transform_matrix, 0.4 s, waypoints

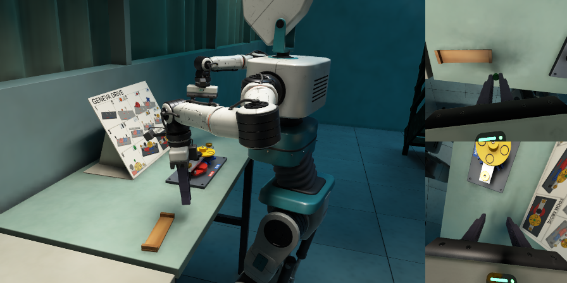R 458 -110 126, 1 1 -100, 91 41 1, 60. L 174 410 61, -10 -5 -99, 50 -86 -1, 16. Base. Camera -357 1173 541, 48 -82 -31, -86 -52 3
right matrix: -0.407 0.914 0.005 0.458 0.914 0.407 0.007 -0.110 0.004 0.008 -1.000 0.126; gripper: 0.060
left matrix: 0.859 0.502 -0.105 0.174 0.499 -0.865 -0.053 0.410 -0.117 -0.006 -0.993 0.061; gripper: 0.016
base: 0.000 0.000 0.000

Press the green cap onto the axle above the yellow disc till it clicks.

right matrix: -0.407 0.913 0.005 0.458 0.913 0.407 0.006 -0.110 0.003 0.006 -1.000 0.127
left matrix: 0.859 0.502 -0.105 0.284 0.498 -0.865 -0.060 0.301 -0.121 -0.001 -0.993 0.110; gripper: 0.000
